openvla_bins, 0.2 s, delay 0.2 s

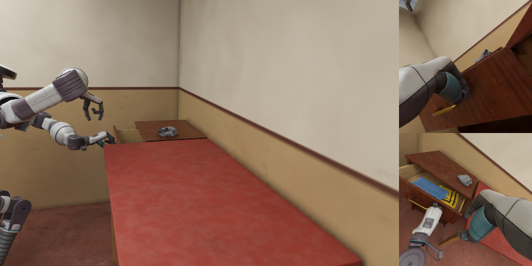R -634 -93 1893, -3 96 27, 94 -6 33, 24, tips 21 27 153, 22 88 155, 9 54 92. L -573 85 2101, 62 53 59, -55 82 -17, 0, tips 21 -45 153, 26 -60 153, 8 -54 86. Base. Camera 1379, 4 -96 -26

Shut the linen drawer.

128 128 128 128 128 128 51 128 128 128 128 128 128 128 128 128 157 126 139 128 128 128 0 128 128 128 128 127 128 128 128 128 128 128 128
